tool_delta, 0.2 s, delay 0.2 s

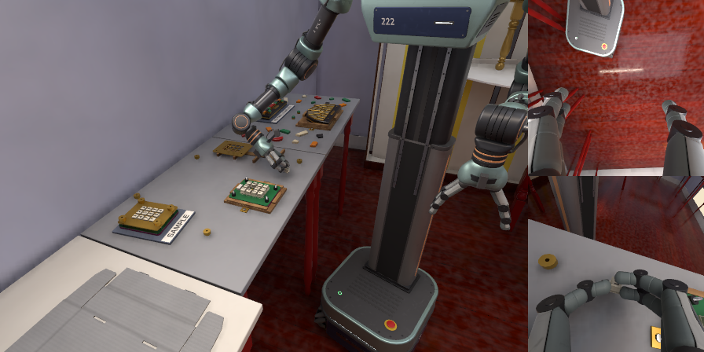R 52 589 997, 69 64 -33, -19 -28 -94, 7, tips 0 -15 130, 12 7 130, -12 12 131. L 462 506 592, 0 100 0, 86 0 -52, 126, tips 0 75 145, 12 -74 147, -12 -74 147. Base. Camera 621, -3 53 85, 100 6 0

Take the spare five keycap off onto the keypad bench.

R493498507500500500493t500503498i500500500m500496498 L500500500500500500500 B500500500
